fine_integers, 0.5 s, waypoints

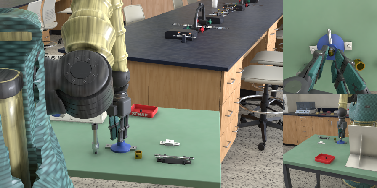R 596 -284 923, 0 0 -100, -56 -83 0, 19. Camera -848 -328 1575, 95 -3 -32, -3 -100 0
59634,-28389,92309,30044,-9180,-26,1912

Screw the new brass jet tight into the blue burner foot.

59576,-29463,92255,30848,5939,-7,1914
